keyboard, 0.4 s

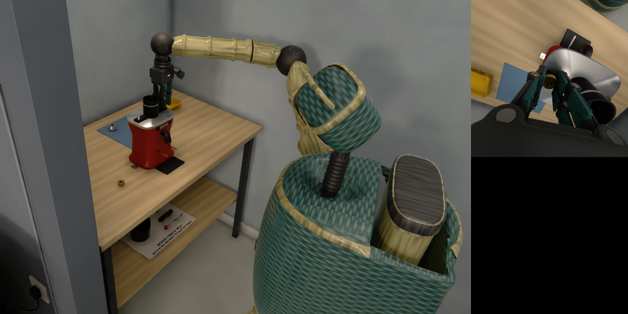R -213 756 1426, 0 100 0, -43 0 -90, 22. Base. Camera 991, 6 57 82, 99 -10 0

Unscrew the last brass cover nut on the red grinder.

> q6 z15
